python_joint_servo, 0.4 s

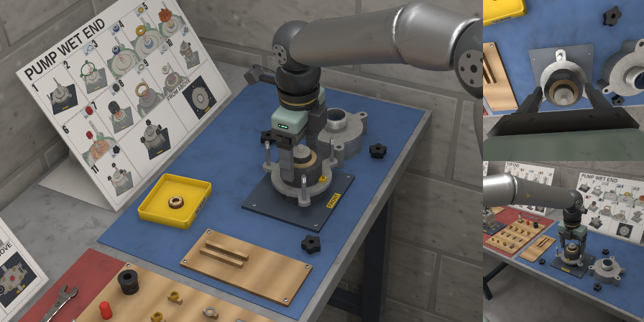R joints 43 24 21 92 -9 65 -20, 506 -244 947, 0 0 -100, 0 -100 0, 85. Torso joints 405. Camera 71 607 1714, 43 -65 -62, -87 -49 -8
arm.servo_j([0.755, 0.421, 0.363, 1.611, -0.161, 1.134, -0.354])
arm.gripper.move(0.085)
torso.move(0.405)

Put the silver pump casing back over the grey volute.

arm.servo_j([0.763, 0.403, 0.359, 1.489, -0.143, 1.279, -0.390])
arm.gripper.move(0.062)
